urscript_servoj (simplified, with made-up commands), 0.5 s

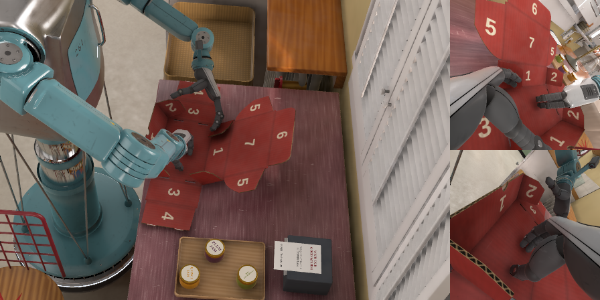R joints 79 26 -133 97 3 -13 58, 377 -62 789, 17 0 -99, 13 99 2, 39, tips 15 20 124, 21 74 125, 4 74 125. L joints 19 27 -35 75 100 -54 11, 387 65 838, -46 -85 -25, -85 33 41, 96, tips 15 26 116, 21 -118 116, 4 -118 118. Torso joints 380. Base. Camera 513 -1057 2224, -1 59 -81, 99 11 6
right: servoj([1.3849, 0.4482, -2.3266, 1.6896, 0.0576, -0.2301, 1.0050])
right: rq_move(151)
right: set_thumb([0.015, 0.020, 0.124])
right: set_index([0.021, 0.074, 0.125])
right: set_middle([0.004, 0.074, 0.125])
left: servoj([0.3248, 0.4662, -0.6142, 1.3046, 1.7392, -0.9457, 0.1870])
left: rq_move(0)
left: set_thumb([0.015, 0.026, 0.116])
left: set_index([0.021, -0.118, 0.116])
left: set_middle([0.004, -0.118, 0.118])
set_torso([0.380])
set_base([0.000, 0.000, 0.0000])

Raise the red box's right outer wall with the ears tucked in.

right: servoj([1.3686, 0.4491, -2.3219, 1.6736, 0.0509, -0.2250, 1.0043])
right: rq_move(143)
right: set_thumb([0.018, 0.018, 0.125])
left: servoj([0.1742, 0.6351, -0.5211, 1.4839, 1.8161, -0.9751, 0.1727])
left: set_thumb([0.015, 0.025, 0.115])
left: set_index([0.021, -0.118, 0.117])
left: set_middle([0.004, -0.119, 0.118])
set_base([0.000, 0.000, 0.0001])
